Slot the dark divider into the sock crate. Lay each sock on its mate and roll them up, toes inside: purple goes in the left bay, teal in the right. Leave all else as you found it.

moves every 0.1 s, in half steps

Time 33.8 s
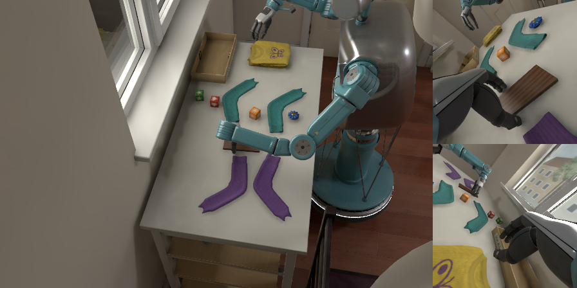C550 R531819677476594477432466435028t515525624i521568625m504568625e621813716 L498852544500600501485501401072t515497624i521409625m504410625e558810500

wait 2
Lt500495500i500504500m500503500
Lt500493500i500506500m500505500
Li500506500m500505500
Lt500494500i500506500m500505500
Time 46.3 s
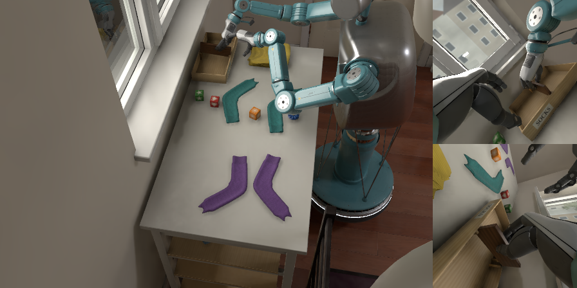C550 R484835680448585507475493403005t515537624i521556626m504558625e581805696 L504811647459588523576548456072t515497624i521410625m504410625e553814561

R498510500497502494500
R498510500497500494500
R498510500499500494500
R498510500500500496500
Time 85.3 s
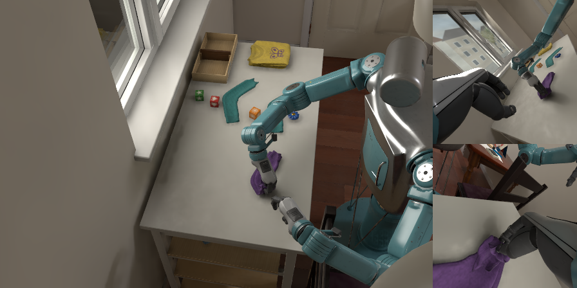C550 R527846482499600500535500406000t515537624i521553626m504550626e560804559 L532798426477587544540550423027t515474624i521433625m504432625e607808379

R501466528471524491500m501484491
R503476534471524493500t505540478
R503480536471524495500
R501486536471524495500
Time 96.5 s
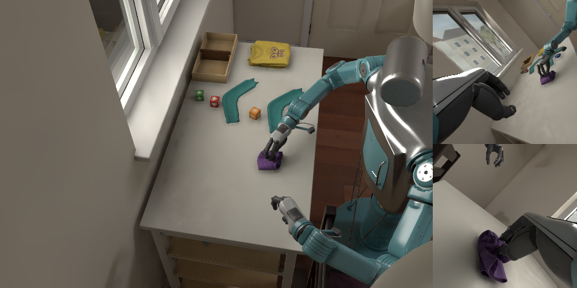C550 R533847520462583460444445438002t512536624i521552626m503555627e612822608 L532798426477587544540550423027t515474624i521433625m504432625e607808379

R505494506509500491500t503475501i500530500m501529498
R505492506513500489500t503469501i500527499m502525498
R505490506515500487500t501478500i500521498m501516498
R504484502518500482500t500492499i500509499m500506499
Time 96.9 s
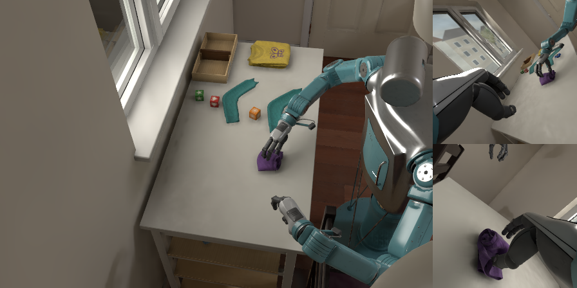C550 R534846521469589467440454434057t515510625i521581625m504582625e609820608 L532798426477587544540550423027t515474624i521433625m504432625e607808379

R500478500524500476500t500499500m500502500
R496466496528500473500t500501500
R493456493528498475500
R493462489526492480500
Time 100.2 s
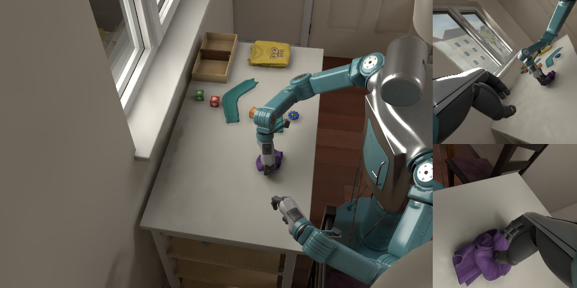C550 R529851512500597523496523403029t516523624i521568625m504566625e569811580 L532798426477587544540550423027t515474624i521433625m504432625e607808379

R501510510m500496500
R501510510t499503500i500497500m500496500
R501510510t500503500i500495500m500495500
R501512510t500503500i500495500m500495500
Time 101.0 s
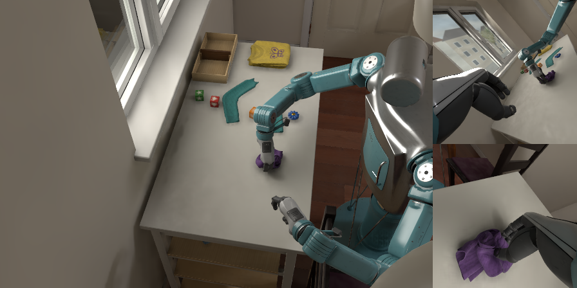C550 R529851515500597523496523403016t516527625i521560626m504558626e570811582 L532798426477587545540550423027t515474624i521433625m504432625e607808379

Ri500492499m500493499
R501510508i500493499m500493499
R503498510494506501500i500493499m500494499
R505482512488514501500i500493499m500493499
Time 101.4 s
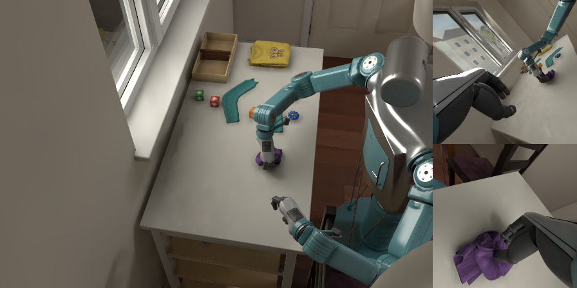C550 R529851516500597522495522403014t515523625i521553626m504552626e571811583 L532798426477587545540550423027t515474624i521433625m504432625e607808379

R509462513482522502500i500494498
R511448513478526502500t501514497i499494498m500496498
R516452519476530504500t503530491i498485493m501492495
R520464524476530506500t505542483i497478488m501488493
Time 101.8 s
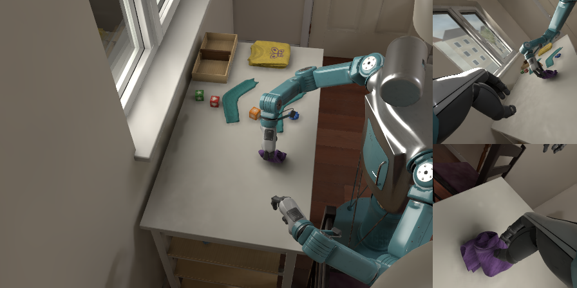C550 R532842518501600508477508403007t515527625i520550625m504548625e577811592 L532797426477587545540550423027t515474624i521433625m504432625e607808379

R525472528478530506500t506543480i498474485m501487491
R527478528480532506500i498473485m501486491
R525486530481532508500t506543480m501484491
R523496532483532510500i497473485
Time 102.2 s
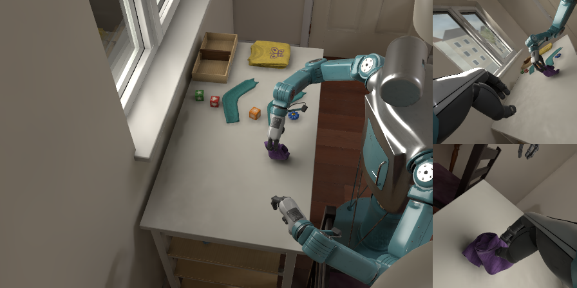C550 R536837523497600494457494410005t513529624i521549625m504549626e589811605 L532798426477587545540550423027t515474624i521433625m504432625e607808379

R519504532485532509500t507544479i496473484
R517510533487534509500i496472484
R517514535487534511500t508544479
R517518535487532511500
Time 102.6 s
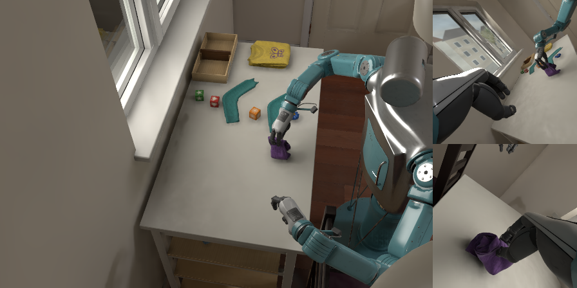C550 R540838531485598485436479426004t511530624i521548625m504550627e604810614 L532798426477587545540550423027t515474624i521433625m504432625e607808379

R517524535487530511500
R517532533487526513500m502482489
R514532527489520513500
R512528519493514509500
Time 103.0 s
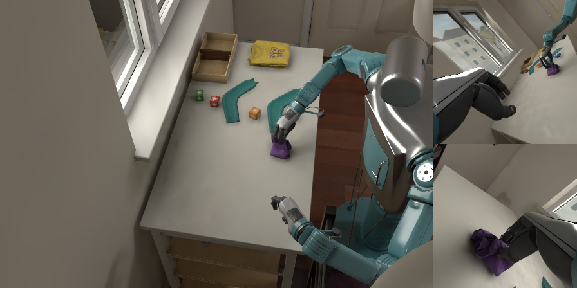C550 R543843537474595480426467441004t510530624i521547625m504550627e619810618 L532798426477587545540550423027t515474624i521433625m504432625e607808379

R507518511496506504500t510544479
hold
hold
hold
hold
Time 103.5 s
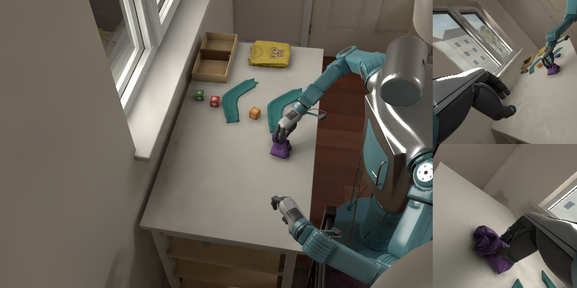C550 R544846539471593478425464445004t510530624i521547625m504551627e623811618 L532798426477587544540550423027t515474624i521433625m504432625e607808379

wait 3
Rt510543480i496474485m502483489
R502498502502500498500t508531488i498488493m501494494
R504496504504500496500t505503499i500514502m500517499
R507496505505500493500t505481500i501533501m500526499
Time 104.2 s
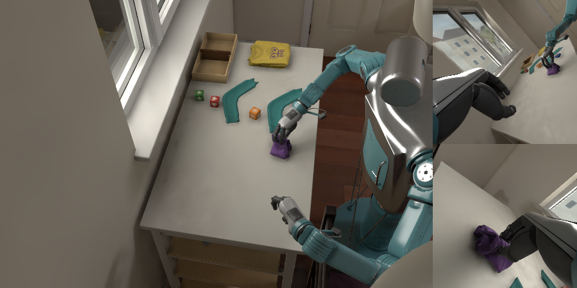C550 R545845539473594480424466444010t512533624i523556626m504560626e623810618 L532798426477587544540550423027t515474624i521433625m504432625e607808379

R507494505507500489500t504474500i499531500m500529498
R506488503509500487500t502475500i498526498m501521499
R502474502512500481500t501490500i498511499m501510500
R500462500518500476500t500499500i499503500m500502500
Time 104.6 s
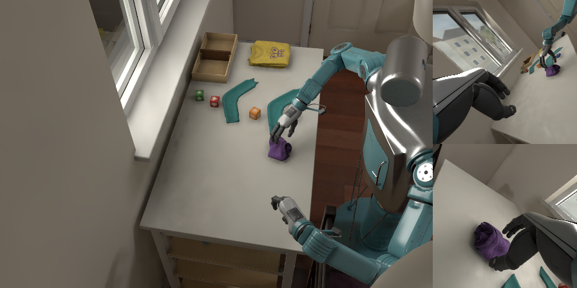C550 R546842540484598488421480442063t516507624i521585625m504585626e617807619 L532798426477587544540550423027t515474624i521433625m504432625e607808379

R496458498516500478500
R495462494511500485500i500499500
R498478496505500491500
hold
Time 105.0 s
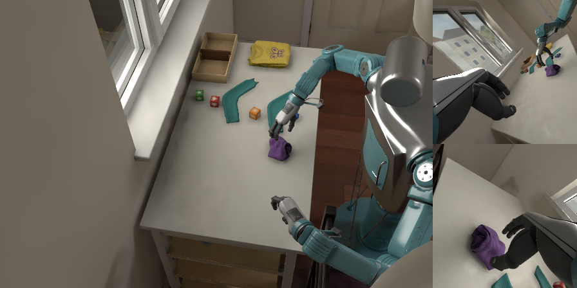C550 R546835540493600495420492441060t515509624i521584625m504584625e606807617 L532798426477587544540550423027t515474624i521433625m504432625e607808379

hold
hold
R494500499500498500500t500499500i500501500m500501500 L496492482
R489500495502494500500t500494500i500507500m500507500 L490484459
R487500491502490498500t500488500i500512500m500512500 L484472433
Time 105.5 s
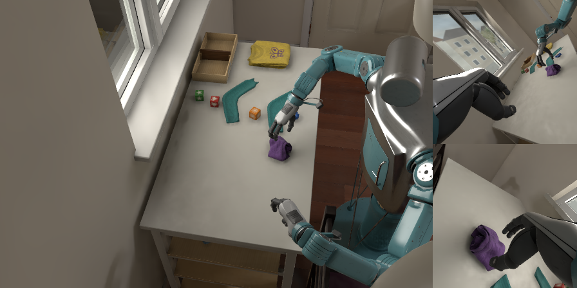C550 R545835539493600496421492440064t515507624i521586626m504586625e604807616 L531796422477587545540550423027t515474624i521433625m504432625e606806378

R491500489502488498500t500484500i500516500m500516500 L478466416
R493498489502488498500t500484499m500516500 L477462406
R495498488502488498500i500509498 L477462406
R503500486502486498500 L475462406
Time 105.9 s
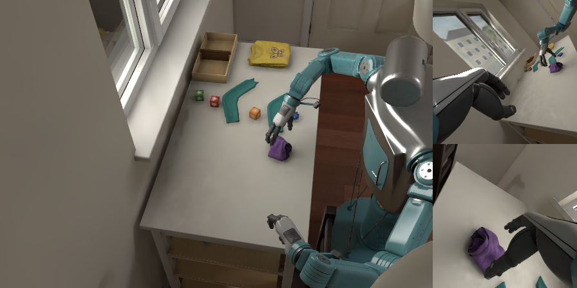C550 R543835537496600497426494433096t515489623i521603625m504605625e600808614 L526788403477586545539550423027t515474624i521433625m504432625e601796376

R507502487502486498500 L476462408
R509500487502488498500 L481466419
R507500485502488498500 L484474437
R503498486502486500500i500503499 L491486465
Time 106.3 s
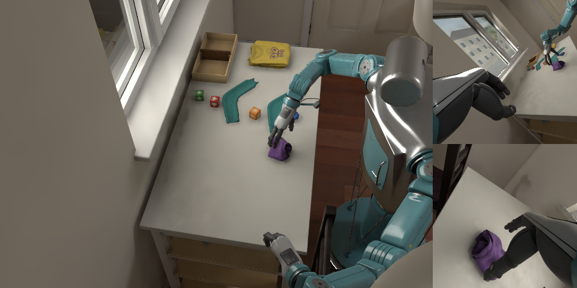C550 R545835534497600498433497426096t515488623i521603625m504606625e598809612 L522781386477586545539551423027t515474624i521433625m504432625e594781377

R499500488500488500500 L495496486
R499500490500490498500
R499500492 L500500500500500500500
R500500496502496500500
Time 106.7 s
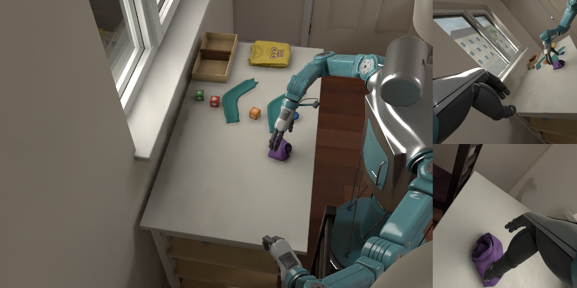C550 R545835532498600498439497421096t515488623i521605624m504606625e596810611 L522781384477587545539550423027t515474624i521433625m504432625e593778378

R500500500500498500500
hold
hold
hold
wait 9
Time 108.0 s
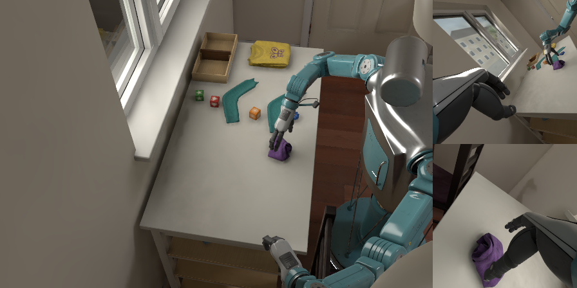C550 R545835532498600498439497421096t515488623i521605624m504606625e596809611 L522781384477586545539550423027t515474624i521433625m504432625e593778378

R500514500
R500530500
R502542500
R500548500
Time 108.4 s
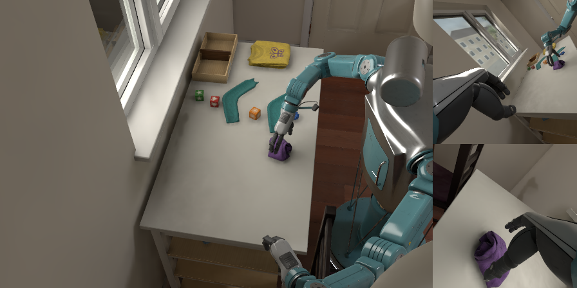C550 R545841532498600498439497421096t515488623i521605624m504606625e598811611 L522781384477586545539550423027t515474624i521433625m504432625e593778378

R500550500
R500548500
R500540500
R500528500
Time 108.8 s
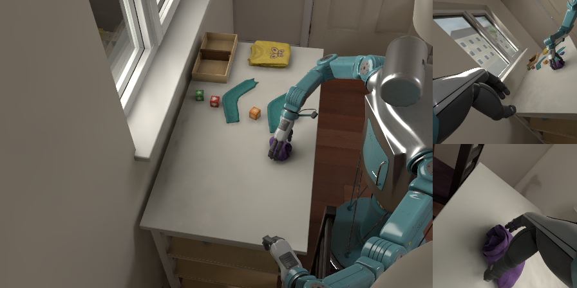C550 R545851532498600498439497421096t515488623i521605624m504606625e601814610 L522781384477586545539550423027t515474624i521433625m504432625e593778378

R500514500
hold
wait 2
Rt500509502i500496501m500496500
Rt500515502i500491501m500490500
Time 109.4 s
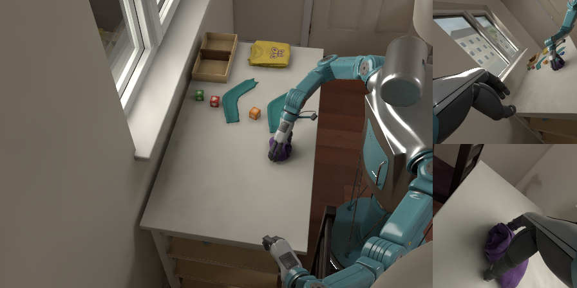C550 R545852532498600498439497421096t515489623i521604625m504606625e602814610 L522781384477586545539550423027t515474624i521433625m504432625e593778378

Rt500516501i500488501m500488500
Rt500513500m500488500
Rt500512500i500491499m500488500
R500502500500500500500t500514500i500490499m500488500
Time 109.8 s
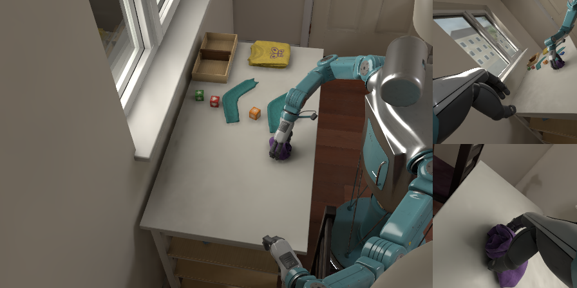C550 R545852532498600498439498421072t515504624i521591626m504590625e601814610 L522781384477586545539550423027t515474624i521433625m504432625e593778378

Rt500515500i500490500m500488500
Rt500513500i500488500m500488500
Rt501511500i500488500m500488500
Rt501510500i500488500m500489500
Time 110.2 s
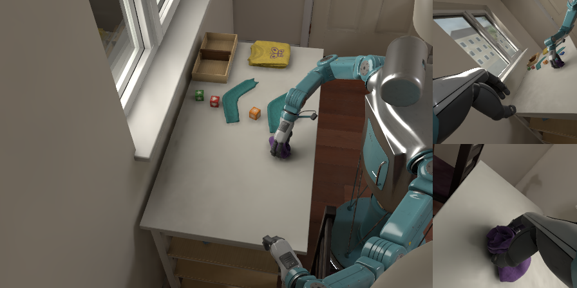C550 R545852532498600499439498421047t514516624i521578625m504577625e601814610 L522781384477586545539550423027t515474624i521433625m504432625e593778378

Rt501509500i500495500m500495500
Rt500503500i500496500m500497500
Rt500504500
Rt501509498i500493499m500496499
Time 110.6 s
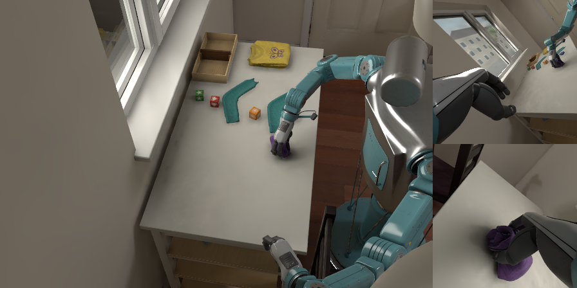C550 R545852532498600498439498421033t515522625i521569625m504569626e601814610 L522781384477586545539550423027t515474624i521433625m504432625e593778378

Rt502523494i500485496m500491497
Rt503529490i500481494m500489496
Rt501517495i500489497m500493498
Rt501506499i499495499m500497500
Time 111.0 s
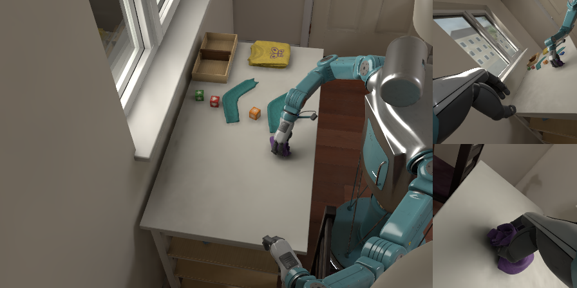C550 R545852532498600498439498421010t516536621i522560624m504562623e602814610 L522781384477586545539550423027t515474624i521433625m504432625e593778378

Rt500501501i499497500m500498501
Rt500500501i500498500
Rt500500501
R500502500t500499500i500498500
Rt500499500m500498500
Rt500499500i500499500
Rt500499501
Rt500499501
hold
hold
hold
hold
hold
hold
Rt500499500
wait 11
R500498500
R500494500
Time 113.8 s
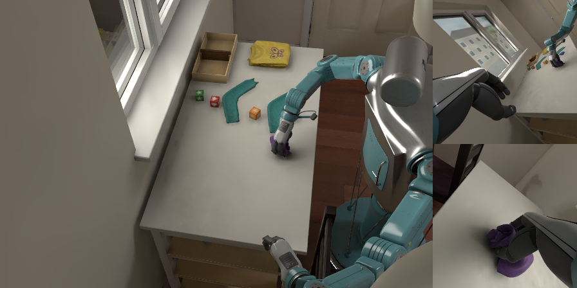C550 R545852532498600498439498421016t516530624i521562625m504561625e601814610 L522781384477586545539550423027t515474624i521433625m504432625e593778378

R500484500
R500470500
R500446500
R498428500
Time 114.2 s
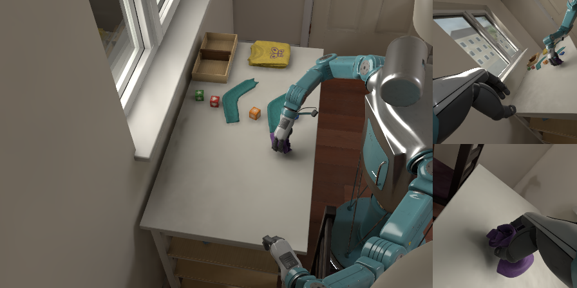C550 R545845532498600498439498421017t516530624i521562625m504561625e599812610 L522781384477586545539550423027t515474624i521433625m504432625e593778378

R488424503500502500500
R472432505498506502500
R443454509497514506500
R417476512495520509500
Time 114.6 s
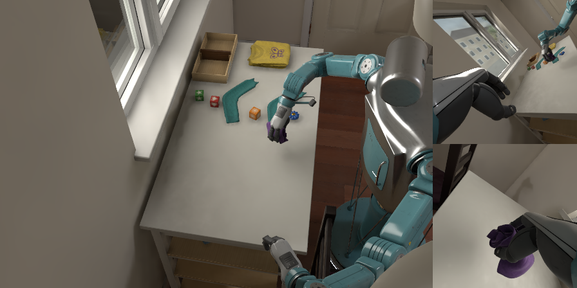C550 R538832533496600497435495424017t516530624i521561625m504561625e593809609 L522781384477586545539550423027t515474624i521433625m504432625e593778378

R401490515493524511500
R395494516491526511500
R393496516491526513500
R391496516493526513500
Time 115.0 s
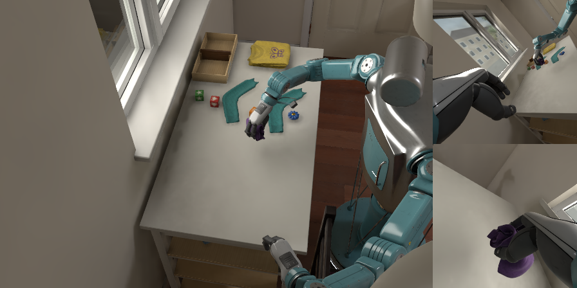C550 R516830536488599493423486437017t516530624i521561625m504561625e587811603 L522781384477587545539550423027t515474624i521433625m504432625e593778378

R391496516493526513500
R393496516493526513500
R393496516493526513500
R393498516493528513500
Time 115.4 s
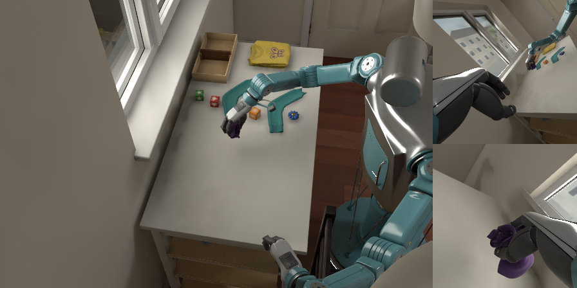C550 R493828539479597490414477454016t516530624i521561625m504561625e579812594 L522781384477587545539550423027t515474624i521433625m504432625e593778378

R393498516493528515500
R399498513493524513500
R421498511495518511500
R448498507499514508500
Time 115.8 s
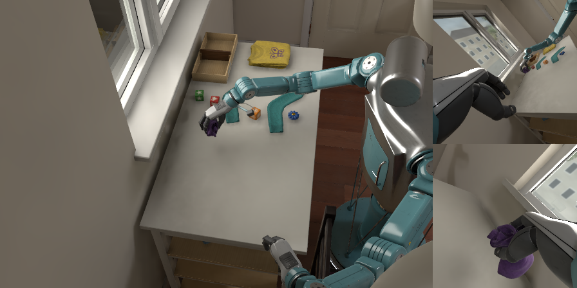C550 R472828542470595490410468470016t515530624i521561625m504561625e571810584 L522781384477587545539550423027t515474624i521433625m504432625e593778378

R474500504
hold
hold
hold
R500500500
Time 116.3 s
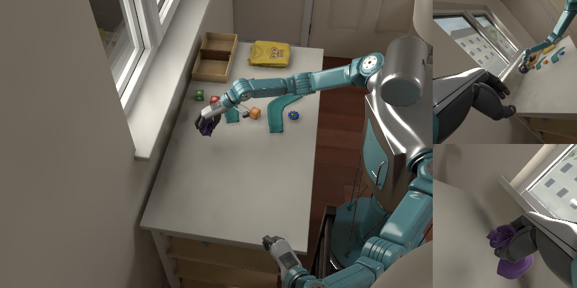C550 R469828542468594491410466473016t515530624i521561625m504561625e569810582 L522781384477586545539550423027t515474624i521433625m504432625e593778378

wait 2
B500499500
B500497499
B500495498
B500494498
